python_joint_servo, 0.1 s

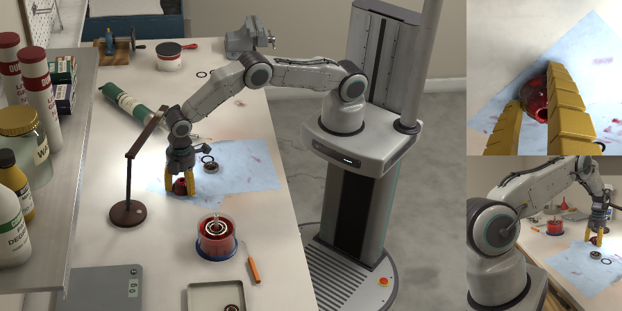R joints 28 65 61 54 -19, 547 -263 9, 0 0 -100, -16 -99 0, 63. Torso joints 577. Camera 1615 813 1326, -61 -50 -62, -64 77 1
arm.servo_j([0.495, 1.142, 1.067, 0.936, -0.332])
arm.gripper.move(0.063)
torso.move(0.577)

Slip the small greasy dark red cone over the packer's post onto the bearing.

arm.servo_j([0.495, 1.121, 1.069, 0.954, -0.332])
arm.gripper.move(0.061)
